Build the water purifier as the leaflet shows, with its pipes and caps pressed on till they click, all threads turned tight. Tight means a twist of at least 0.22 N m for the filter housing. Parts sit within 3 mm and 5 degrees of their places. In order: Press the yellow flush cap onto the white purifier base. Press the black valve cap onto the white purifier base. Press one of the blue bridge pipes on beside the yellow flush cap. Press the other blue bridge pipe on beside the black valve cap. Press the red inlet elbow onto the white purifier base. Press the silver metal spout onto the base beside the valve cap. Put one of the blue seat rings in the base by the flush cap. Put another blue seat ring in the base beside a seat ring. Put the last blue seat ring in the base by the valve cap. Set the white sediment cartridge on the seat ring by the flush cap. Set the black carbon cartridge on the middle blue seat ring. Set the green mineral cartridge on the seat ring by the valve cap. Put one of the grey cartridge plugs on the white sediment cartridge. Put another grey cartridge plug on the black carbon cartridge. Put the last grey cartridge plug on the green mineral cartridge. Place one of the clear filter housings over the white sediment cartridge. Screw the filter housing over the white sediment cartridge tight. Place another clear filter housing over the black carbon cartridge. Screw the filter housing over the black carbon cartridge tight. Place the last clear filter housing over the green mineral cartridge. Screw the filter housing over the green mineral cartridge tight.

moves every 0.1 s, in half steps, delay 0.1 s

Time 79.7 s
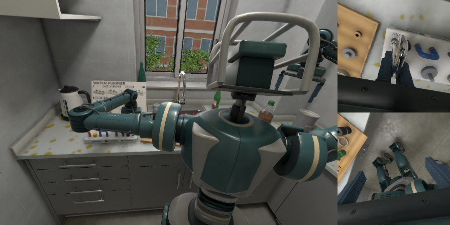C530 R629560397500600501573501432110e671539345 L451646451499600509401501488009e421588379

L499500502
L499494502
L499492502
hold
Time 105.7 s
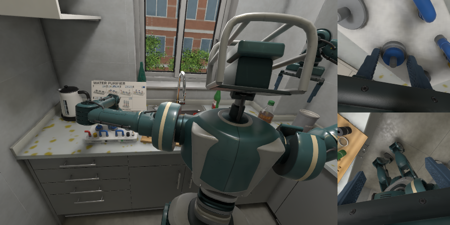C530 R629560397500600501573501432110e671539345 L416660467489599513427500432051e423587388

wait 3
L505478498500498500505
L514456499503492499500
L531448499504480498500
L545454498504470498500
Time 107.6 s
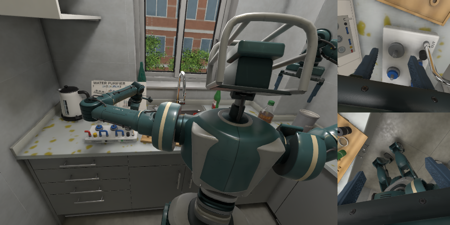C530 R629560397500600501573501432110e671539345 L456638470486598516509517402056e425586397

L554482510506464494500
Re501500498 L551482511507464495500e514490536
L550482512507462495500
L551482515507462495500
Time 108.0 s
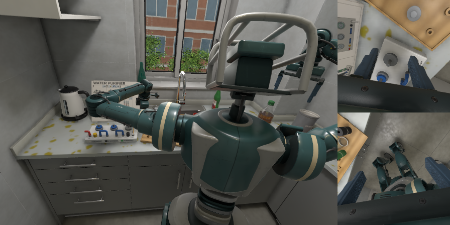C530 R629560397500600501573501432110e671539345 L467634473485597517536521409056e428584404

L552484513506464494500
L549484514506464494500
L551482515506464494500
L550482517507462495500
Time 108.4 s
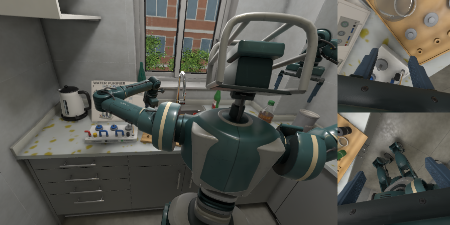C530 R629560397500600501573501432110e671539345 L476631476485597517556523421056e433583413

L552482518508462493500
L549482519508464493500
L549482519508464493500
L548482520507464495500e534484538
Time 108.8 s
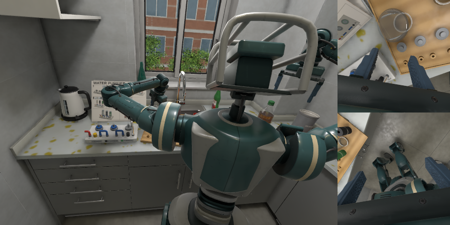C530 R629560397500600501573501432110e671539345 L488627480484597518579524443056e439581422

L550482521507464495500
L549482523508464493500
L547482522508464493500
L549482523508464493500
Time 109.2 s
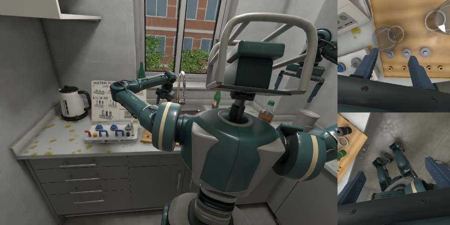C530 R629560397500600501573501432110e671539345 L499623485483597519592523467056e447578430

L548482525508464493500
L547484527508464493500
L547482527508464493500
L547482527508464493500
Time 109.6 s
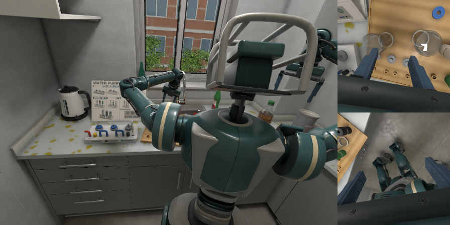C530 R629560397500600501573501432110e671539345 L509619491482596520598519494056e457577437

L547482527508464493500
L544482527508464493500e547484522
L545482530509464492500
L545482530509466492500
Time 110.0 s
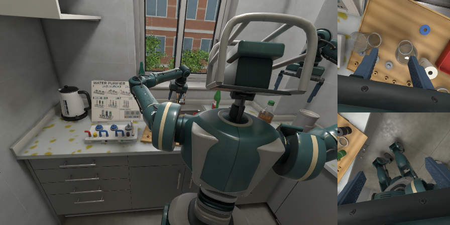C530 R629560397500600501573501432110e671539345 L517616496482596520597515518056e467574442

L547484531508464493500
L546486533508464493500
L543494534508466493500
L543508534509466492500
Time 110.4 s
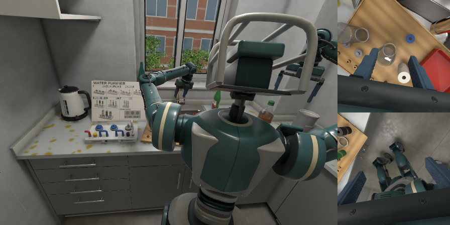C530 R629560397500600501573501432110e671539345 L527614504481596521588507547056e480573446

L543532534511464493500
L540558534510466494500
L533584528507474495500e541536512
L521600519505482496500e526544508
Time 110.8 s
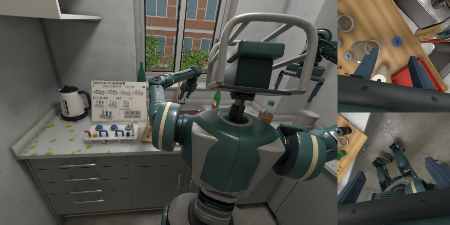C530 R629560397500600501573501432110e671539345 L535627511480595522575501566056e490578449

L512610511504490498500e512546502
L505612507
L499604506
L492596509501500498500
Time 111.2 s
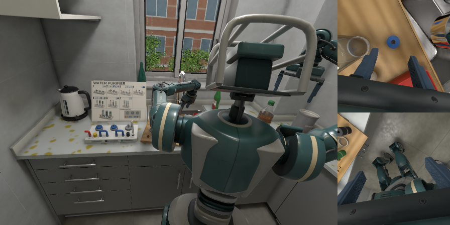C530 R629560397500600501573501432110e671539345 L536650512479595522573500568056e493589449

L489580512
L489560512
L494532506
hold
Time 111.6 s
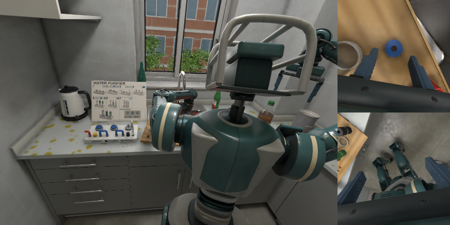C530 R629560397500600501573501432110e671539345 L534661514480595523573500568056e494596449

L500500500
hold
L499504502
L496518507
L492534509
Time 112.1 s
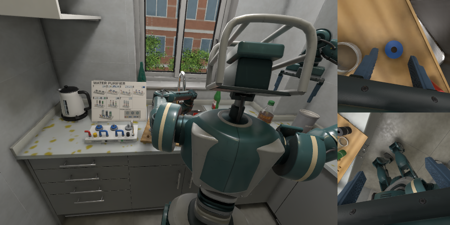C530 R629560397500600501573501432110e671539345 L533662515480595523573499568056e494596449

L491536508
L493526508
L498512503
hold
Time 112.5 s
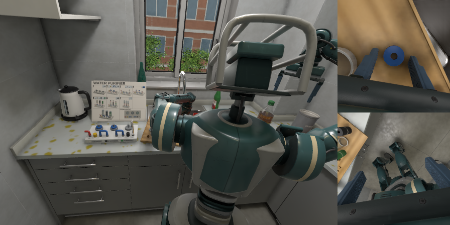C530 R629560397500600501573501432110e671539345 L532668516480595523573500568056e496600448

hold
L500500500500500500468
hold
hold
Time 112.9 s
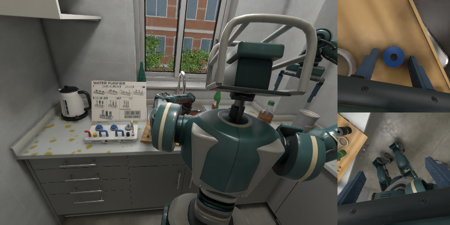C530 R629560397500600501573501432110e671539345 L532668516480595523573499568041e496600448

hold
hold
hold
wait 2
L505478496e496482502
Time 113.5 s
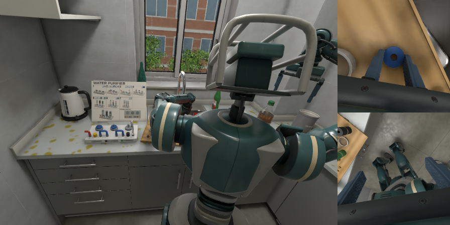C530 R629560397500600501573501432110e671539345 L532668516480595523573499568035e496600448

L509452489e489470503
L514424483e485460503
L516410479e485456503
L515398481e487452502
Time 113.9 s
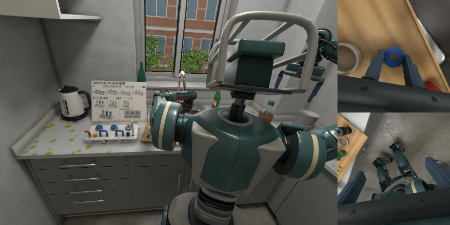C530 R629560397500600501573501432110e672539345 L534656514480595523573499568035e493592449

L510394483e489448503
L496394482e486448501
L483400477e472450496
L468404468
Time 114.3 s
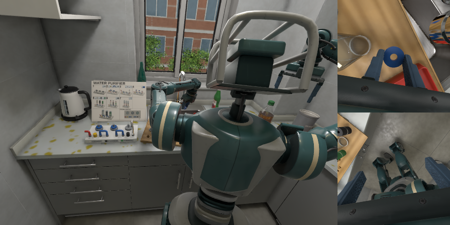C530 R629560397500600501573501432110e671539345 L535634510480595523573499568035e488581449

L452418455
L439442442
L426462435
L416486434
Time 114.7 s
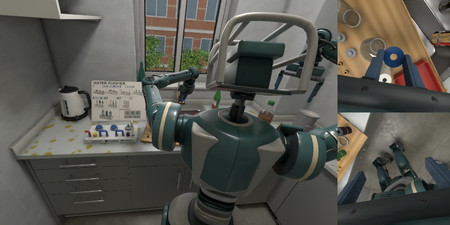C530 R629560397500600501573501432110e671539345 L523618497480595523574499568035e472576444

L414502437
L410516440e407508449
L407522445
L405526449
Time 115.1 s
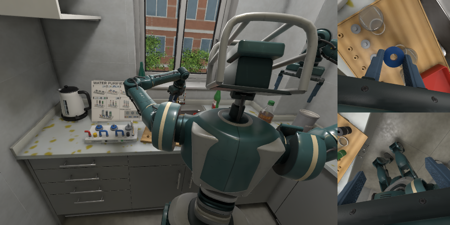C530 R629560397500600501573501432110e671539345 L507619486480595523574499568035e452577433

L402526454
L401526460
L400526466
L397526471
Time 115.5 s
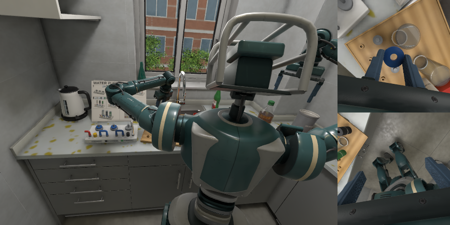C530 R629560397500600501573501432110e671539345 L483625476480595523573499568035e436582418

L395526475
L396528480
L399532484
L400542489
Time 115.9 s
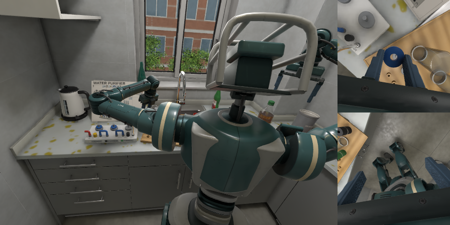C530 R629560397500600501573501432110e671539345 L464630471480595523573499568035e426585400

L403550496
L413564499
L429572499
L456568500
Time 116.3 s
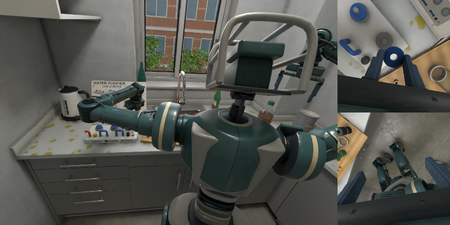C530 R629560397500600501573501432110e671539345 L443644470480595523573499568035e423586390

L478556502
L493532501
hold
hold
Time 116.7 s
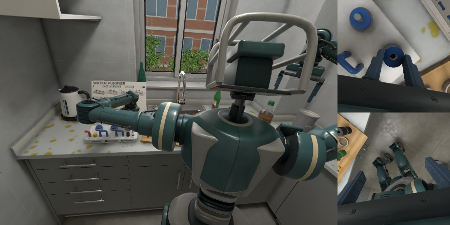C530 R629560397500600501573501432110e671539345 L440652470479595523573499568035e423586390

hold
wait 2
L502510501
L502522501502500501500
L502530501
